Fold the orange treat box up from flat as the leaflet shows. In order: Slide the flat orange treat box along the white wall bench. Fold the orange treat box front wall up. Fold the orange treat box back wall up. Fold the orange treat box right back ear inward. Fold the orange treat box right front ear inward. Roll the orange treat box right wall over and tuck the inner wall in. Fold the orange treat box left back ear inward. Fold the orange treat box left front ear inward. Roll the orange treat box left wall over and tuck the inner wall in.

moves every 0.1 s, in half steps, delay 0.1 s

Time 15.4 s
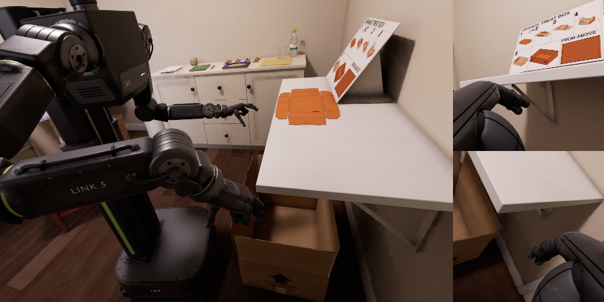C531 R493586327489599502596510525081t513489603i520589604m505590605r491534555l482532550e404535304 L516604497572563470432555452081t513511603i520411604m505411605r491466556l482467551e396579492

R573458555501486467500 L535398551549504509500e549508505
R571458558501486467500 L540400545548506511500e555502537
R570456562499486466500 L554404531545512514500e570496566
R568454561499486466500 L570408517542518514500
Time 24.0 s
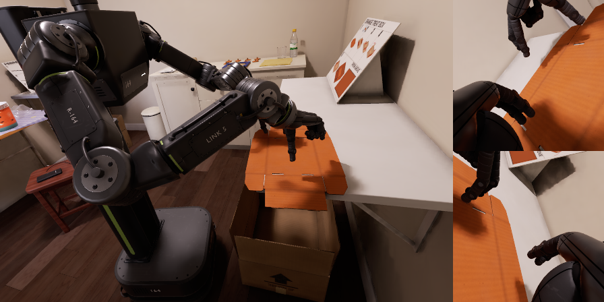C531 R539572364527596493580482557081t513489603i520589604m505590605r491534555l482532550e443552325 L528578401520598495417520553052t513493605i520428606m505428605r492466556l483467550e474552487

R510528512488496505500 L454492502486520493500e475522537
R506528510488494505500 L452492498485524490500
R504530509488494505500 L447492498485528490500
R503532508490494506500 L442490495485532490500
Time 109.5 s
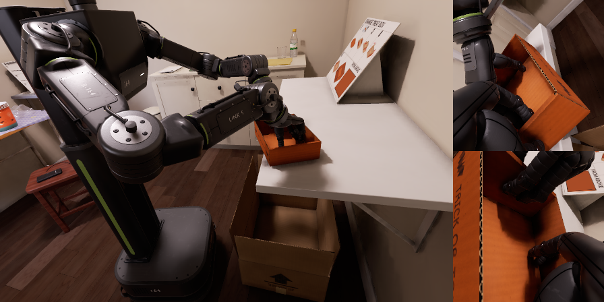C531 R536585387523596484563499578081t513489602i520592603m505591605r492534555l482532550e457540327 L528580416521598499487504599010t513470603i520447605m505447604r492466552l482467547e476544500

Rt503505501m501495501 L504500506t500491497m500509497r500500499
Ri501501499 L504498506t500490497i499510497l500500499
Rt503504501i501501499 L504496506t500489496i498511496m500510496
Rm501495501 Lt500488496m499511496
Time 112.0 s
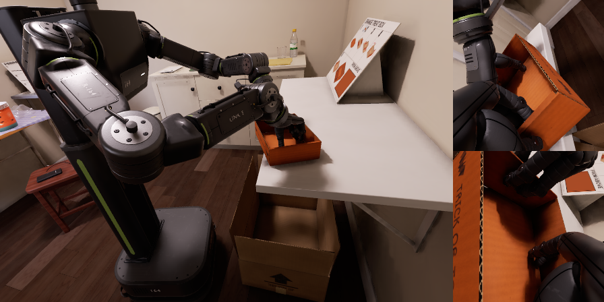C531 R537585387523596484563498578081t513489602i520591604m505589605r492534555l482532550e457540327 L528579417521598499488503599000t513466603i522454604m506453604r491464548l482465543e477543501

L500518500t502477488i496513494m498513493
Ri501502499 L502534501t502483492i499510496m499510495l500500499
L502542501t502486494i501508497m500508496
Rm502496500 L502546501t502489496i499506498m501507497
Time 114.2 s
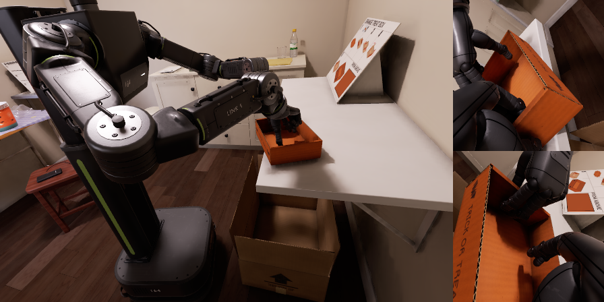C531 R533575387524597490551497586081t516492603i521590604m507587606r492534555l482532550e456536323 L529582417522598500488503599000t512467603i520455604m505454603r491464546l481465543e476545500

R483416471530514502500i499501500 L561498495499520502500t506467480i496516492m498516491
R480432456534514499500t499499500 L564498492498522499500t502485494i498507497m499507497
R476444441536516496500 L564498492498522499500t500501500i499500500m499500500
R473458426538518492500 L548496493498518499500i499499500m500499500
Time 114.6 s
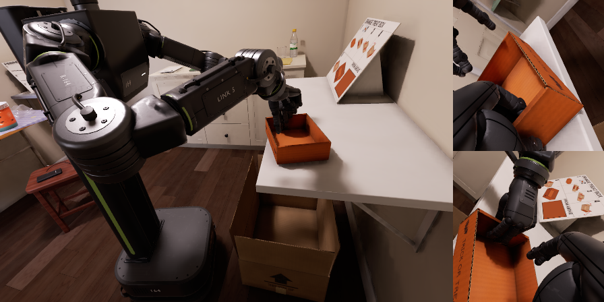C531 R531561383523597503556484581081t513490603i520588605m506589605r492534555l482532550e451531316 L539582416520598497499503600001t512467603i521454604m506454604r491464547l481465543e480541493

R469472415538520490500 L527494496t500501500i500498500m500498500
R475482429530516490500 L510490498t500501500i500498500m500498500
R484490456519510494500 L502484501t500504500i500495500m500496500
L499460502t501512500i500489500m500489500r500501504l500500501
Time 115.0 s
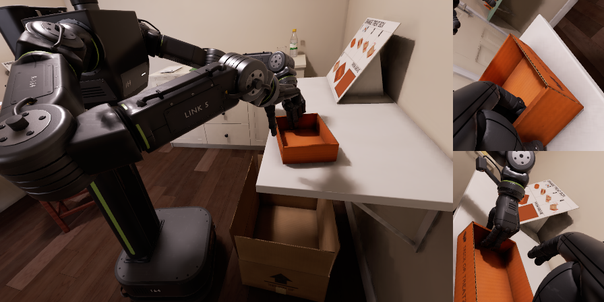C531 R527556372529594520562466571081t513489603i520589604m506589605r492534555l482532550e438528307 L545581414520598495507504600006t512470603i520452604m505451604r491464547l481465543e483538486

R497500496 L498432504t501504501i500496501m500497501r500501503l501502503
L498420504t501507501i500493501m500493501r500502506l501503504e513464513
L496422504497498501500t500509501i500491501m500491501r500500503l501501504
L489436508496494503500t500514500i500485500m500485500r500499503l500500503
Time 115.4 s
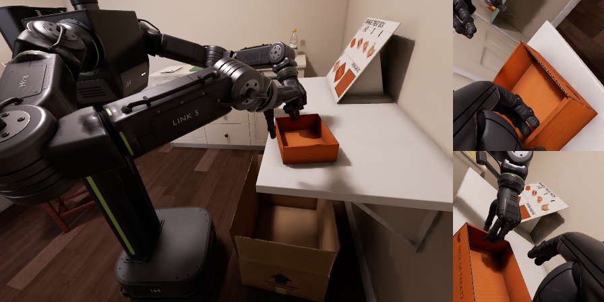C531 R527555369530592523563462568081t513489603i520589604m506589605r492534555l482532550e435527306 L545573415520598495507504600020t512477604i520444605m505445605r491465551l482467546e484535488

L486444511492490503500t500517500i500482500m500482500r500500502l500499502
L479452514489488504500t500518500i500483500m500483500
L475458519484484505500
L469462522481482506500m500494500r500501501l501500501
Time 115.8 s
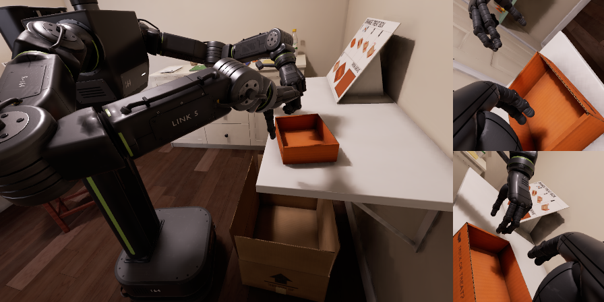C531 R526555369530592523563462568081t513489603i520589604m506589605r492534555l482532550e435527306 L543563416519598492502507600057t512495605i520425606m505425605r491465554l482467549e484532492

L465468525477478506500
L459472528474474507500
L454478533470472507500r500500501
L448484536468468506500
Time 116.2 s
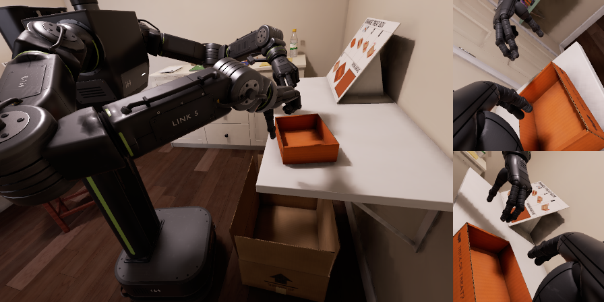C531 R526555369530592523563462568081t513489603i520589604m506589605r492534555l482532550e435527306 L538558419518597484490518598070t512502604i520420606m505419605r492466555l482467550e481535501

L445490537464468504500
L454494528471474503500
L470496519
hold
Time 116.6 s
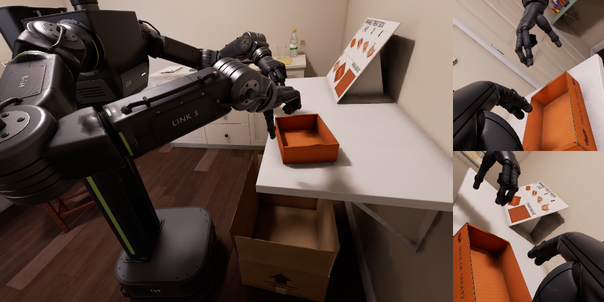C531 R526555369530592523563462568081t513489603i520589604m506589605r492534555l482532550e435527306 L531556424519593470474535590070t512502604i520420606m505419605r492466556l482467550e472542513

hold
hold
hold
hold
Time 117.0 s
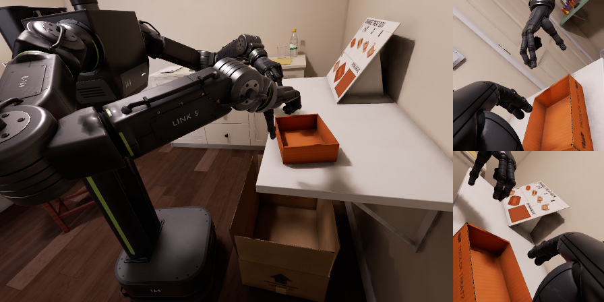C531 R526555369530592523563462568081t513489603i520589604m506589605r492534555l482532550e435527306 L529555425520592467471537588070t512502604i520420606m505419605r492466556l482467550e470543515

hold
hold
R497498501 L496498503
R495498502
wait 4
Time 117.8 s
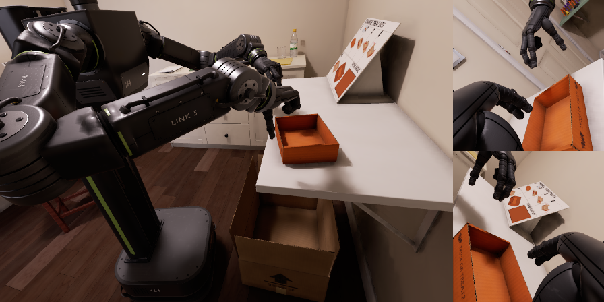C531 R526555369530592523563462568081t513489603i520589604m506589605r492534555l482532550e435527306 L529555425520592467471537588070t512502604i520420606m505419605r492466556l482467550e470543516

hold
hold
hold
hold
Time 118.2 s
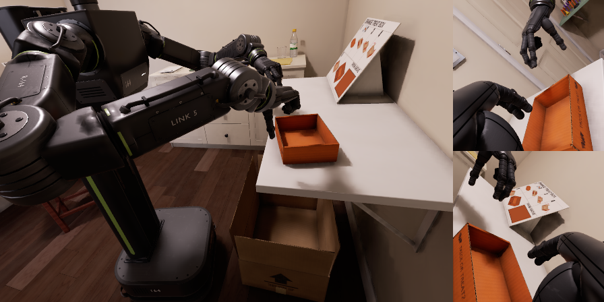C531 R526555369530592523563462568081t513489603i520589604m506589605r492534555l482532550e435527306 L529555425520592467471537588070t512502604i520420606m505419605r492466556l482467550e470543516

hold
hold
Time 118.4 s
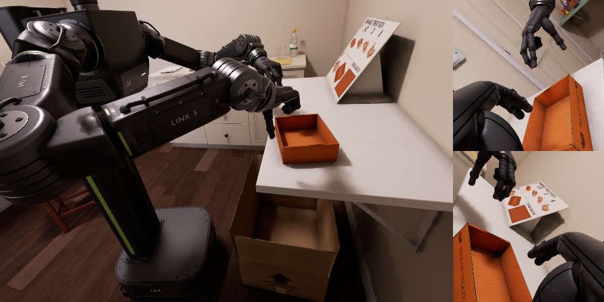C531 R526555369530592523563462568081t513489603i520589604m506589605r492534555l482532550e435527306 L529555425520592467471537588070t512502604i520420606m505419605r492466556l482467550e470543516

hold
hold
hold
hold
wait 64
done
